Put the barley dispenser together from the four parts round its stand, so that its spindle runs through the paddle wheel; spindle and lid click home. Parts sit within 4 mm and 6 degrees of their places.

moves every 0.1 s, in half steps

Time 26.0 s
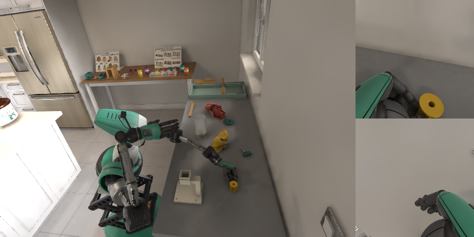C532 R471631449557521579582479446096t515488623i521606624m504606625r487607622l472604602e435688368 L551743442505563422400500494002t515465625i516441625m506456575r490460566l478461560e470724544

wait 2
Lt500496500i500502500
Lt500494500i500504500
Lt500494500i500505500
Lt500494500i501505500
Lt500498500i500503500
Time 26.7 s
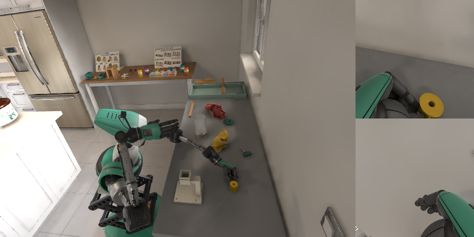C532 R471631449557521579582479446096t515488623i521606624m504606625r487607622l472604602e435688368 L551742442505563422400500494000t515460625i516445626m506456574r490460566l478461560e470724544

Lt501494498i501505498m500500499r500500499l501500499
L500498500t501492497i501508497m500500497r500500497l501500497
L500484500i501507497
L500466500t500491497i501509497m500500497r500500497l501500497e506480503
L498450500m500500497r500500497l500500498
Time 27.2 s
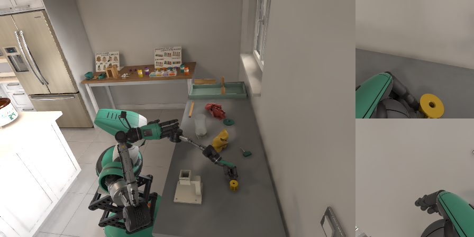C532 R472631449557521579582479446096t515488623i521606624m504606625r487607622l472604602e435688368 L551740442505563422400500494000t515459625i516445626m506456571r490460563l479461557e470723544

L498448500t501491497m500500497l500500498
L498462500m500500497r500500497l500500498
hold
L500498500m500500497r500499498l500499498
hold
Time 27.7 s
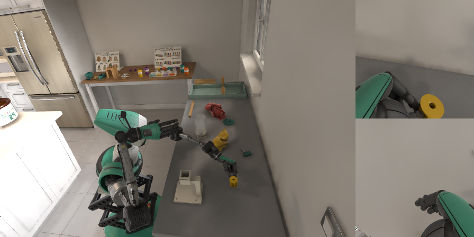C532 R471631449557521579582479446096t515488623i521606624m504606625r487607622l472604602e435688368 L551733442505563423400500494000t515459625i516445626m506456567r490460559l479461554e471719544

hold
R496492500 L498490500m500500498r499499499l500499499e494506495
R492476501500500498500e514488516 L498472500498500498500e484512480
R488456501e521474524 L496450500e472506465
R490444501e519466528 L496440502e465492454
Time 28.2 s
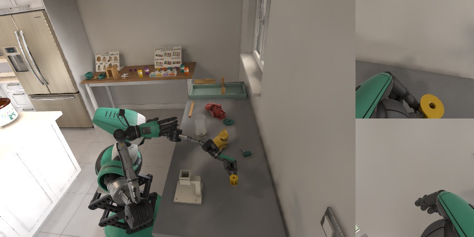C532 R470626449557520579582479446096t515488623i521606624m504606625r487607622l472604602e438685370 L551727442505562422400501494000t515459625i516446626m506456564r490458558l478459552e469721540

R496442502e511462525 L496442502e465480450
R502448500e511466525 L498452500e465474450
R508460501e508474521 L502466498e465470452
R512476499500500502500e504488517 L504486498502500502500e467474456
R510494499e508502515 L502502500e476492465
